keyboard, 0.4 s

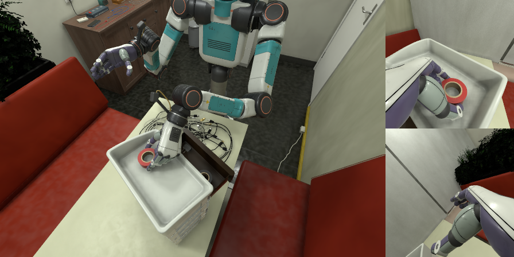R -281 360 512, 3 17 -98, -99 -10 -4, 93, tips 15 -10 122, 21 103 119, 4 105 123, -13 105 119, -28 101 98. L -146 495 261, -68 72 -14, -20 0 98, 35, tips 15 -9 122, 15 -82 123, 7 -36 86, -9 -31 78, -18 -32 70. Camera 826, -2 80 60, 100 2 0

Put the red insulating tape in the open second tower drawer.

R> d4 f4 s3 L> x18 thumb 1 -15 -3 index 2 12 -2 middle 0 3 -5 ring 0 1 -4 little 1 1 -6
